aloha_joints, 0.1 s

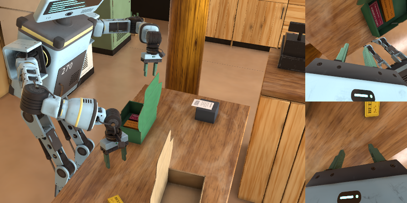R joints 112 53 -111 84 88 -69 61, 550 -392 112, 9 -6 -99, -48 -88 1, 72. L joints 93 59 -72 114 92 -88 11, 439 256 201, 1 -21 -98, -67 -73 15, 44. Torso joints 469. Base. Camera 1094 -1428 1148, -30 79 -53, 93 37 4
[1.628, 1.038, -1.258, 1.989, 1.602, -1.530, 0.199, 0.40, 1.951, 0.924, -1.940, 1.466, 1.544, -1.211, 1.056, 0.65, 0.469, 0.000, 0.000, 0.000]

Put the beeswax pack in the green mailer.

[1.627, 1.038, -1.259, 1.988, 1.601, -1.529, 0.198, 0.40, 1.919, 0.913, -1.926, 1.284, 1.574, -1.190, 0.954, 0.65, 0.469, 0.000, 0.000, 0.000]
